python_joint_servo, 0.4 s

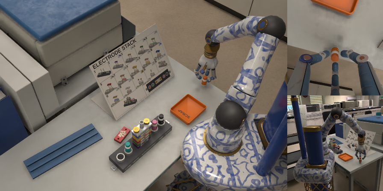R joints -46 -40 -128 118 -45 45 8, 41 -401 919, 0 1 -100, 47 -88 0, 34, tips 0 -25 147, 22 13 147, -21 13 147. Torso joints 576. Base. Camera 445 692 2111, -5 -64 -77, -100 8 0
arm.servo_j([-0.799, -0.695, -2.236, 2.054, -0.788, 0.790, 0.132])
arm.gripper.move(0.034)
arm.move_thumb(0.000, -0.025, 0.147)
arm.move_index(0.022, 0.013, 0.147)
arm.move_middle(-0.021, 0.013, 0.147)
torso.move(0.576)
base.move(0.000, 0.000, 0.000)

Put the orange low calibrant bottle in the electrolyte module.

arm.servo_j([-0.800, -0.701, -2.238, 2.056, -0.799, 0.785, 0.141])
arm.gripper.move(0.027)
arm.move_thumb(0.000, -0.021, 0.147)
arm.move_index(0.018, 0.010, 0.147)
arm.move_middle(-0.017, 0.010, 0.147)
